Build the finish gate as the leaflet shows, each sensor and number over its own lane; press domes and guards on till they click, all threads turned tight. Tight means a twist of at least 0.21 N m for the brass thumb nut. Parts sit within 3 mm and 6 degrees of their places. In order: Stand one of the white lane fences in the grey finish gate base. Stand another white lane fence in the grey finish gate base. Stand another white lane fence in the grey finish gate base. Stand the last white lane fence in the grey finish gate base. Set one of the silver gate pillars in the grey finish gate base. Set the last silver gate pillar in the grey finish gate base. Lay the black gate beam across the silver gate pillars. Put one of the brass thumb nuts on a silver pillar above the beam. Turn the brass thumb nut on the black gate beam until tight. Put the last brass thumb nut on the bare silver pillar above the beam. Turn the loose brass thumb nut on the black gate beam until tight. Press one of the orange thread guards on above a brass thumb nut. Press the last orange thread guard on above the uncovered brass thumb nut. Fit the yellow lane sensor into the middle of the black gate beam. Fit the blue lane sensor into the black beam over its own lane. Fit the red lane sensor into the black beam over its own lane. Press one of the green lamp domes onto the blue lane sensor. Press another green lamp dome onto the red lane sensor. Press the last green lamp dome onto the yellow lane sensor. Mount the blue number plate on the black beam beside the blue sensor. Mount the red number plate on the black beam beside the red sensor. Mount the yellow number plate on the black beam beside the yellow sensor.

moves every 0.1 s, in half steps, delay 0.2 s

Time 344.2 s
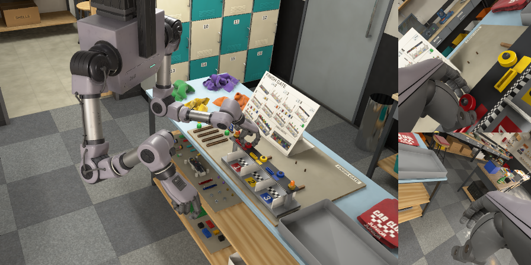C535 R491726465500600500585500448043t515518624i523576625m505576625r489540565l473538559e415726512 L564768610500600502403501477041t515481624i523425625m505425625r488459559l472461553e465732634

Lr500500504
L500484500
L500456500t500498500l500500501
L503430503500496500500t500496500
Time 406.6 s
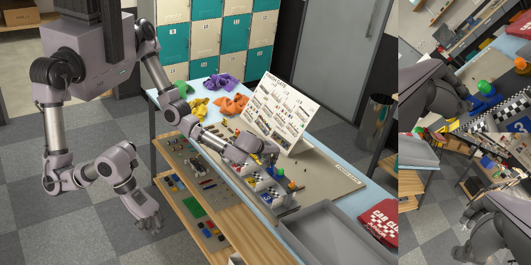C535 R464726449500600500585500447043t515518624i523576625m505576625r489540565l473538559e388726496 L580759564514597517416521449000t514460625i521446626m505445625r488457556l472460551e483712585

L506510510478500508500
L502514511478500505500
L498514507487500503500
L497512500494500502500
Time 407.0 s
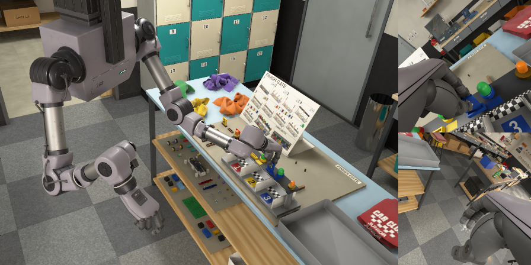C535 R465726450500600500585500447043t515518624i523576625m505576625r489540565l473538559e388726496 L582759565509600503416509447000t514460625i521447626m505445625r488457556l472460551e484713589

L497512500
hold
L496510501
L494500500504500499500
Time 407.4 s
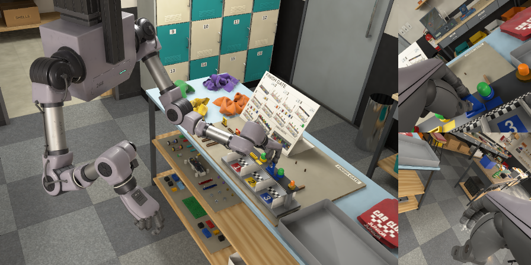C535 R465726449500600500585500447043t515518624i523576625m505576625r489540565l473538559e388726496 L582759565508600500416507447000t514459625i521447626m505445625r488457556l472460551e484714589

L495488497510500497500
L493484492521502490500
L497486490528502487500
L495496491519502492500
